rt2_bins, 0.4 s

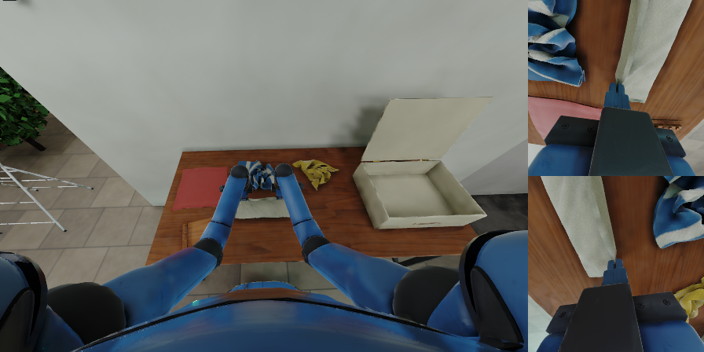R 556 -102 79, 6 0 -100, 100 0 6, 2. L 557 79 79, 6 0 -100, -100 0 -6, 3. Base. Camera 104 -3 874, 60 -2 -80, -4 -100 0

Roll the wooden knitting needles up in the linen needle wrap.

0 144 128 97 127 138 128 252 143 128 97 129 137 128 240 128 128 128
